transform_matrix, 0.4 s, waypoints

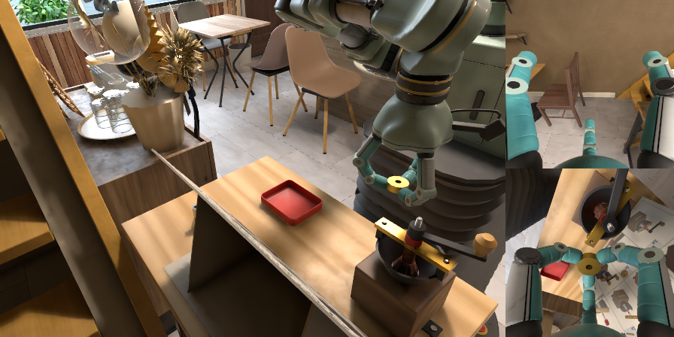R 422 110 215, 1 0 -100, 100 6 1, 23, tips 0 -19 132, 16 9 132, -18 9 132. L 399 508 381, 99 14 -7, 15 -89 43, 142, tips 0 82 147, 71 -41 147, -71 -41 147. Base. Camera 802 324 540, -43 -70 -57, -82 56 -7
right matrix: -0.056 0.998 0.006 0.422 0.998 0.056 -0.004 0.110 -0.005 0.005 -1.000 0.215; gripper: 0.023; thumb: 0.000 -0.019 0.132; index: 0.016 0.009 0.132; middle: -0.018 0.009 0.132
left matrix: 0.005 0.154 0.988 0.399 0.441 -0.887 0.136 0.508 0.898 0.435 -0.072 0.381; gripper: 0.142; thumb: 0.000 0.082 0.147; index: 0.071 -0.041 0.147; middle: -0.071 -0.041 0.147
base: 0.000 0.000 0.000

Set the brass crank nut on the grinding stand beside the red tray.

right matrix: 0.270 0.963 -0.001 0.418 0.963 -0.270 -0.008 0.079 -0.008 0.001 -1.000 0.187; gripper: 0.008; thumb: 0.000 -0.014 0.129; index: 0.007 0.006 0.127; middle: -0.007 0.004 0.125
left matrix: 0.005 0.154 0.988 0.399 0.440 -0.887 0.136 0.509 0.898 0.434 -0.072 0.381
